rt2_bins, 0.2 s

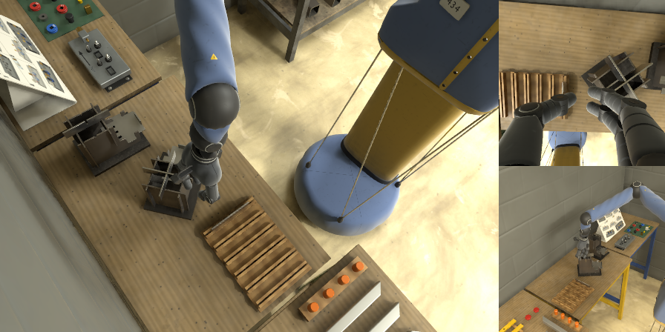R 821 -222 231, 13 -4 -99, -12 -99 2, 18, tips 0 -21 176, 15 19 178, -15 19 178. Base. Camera 1037 78 1187, -34 -24 -91, -70 71 8

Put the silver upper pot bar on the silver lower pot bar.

0 120 156 106 129 129 131 224 128 128 128 128 128 128 128 128 128 128 128 128
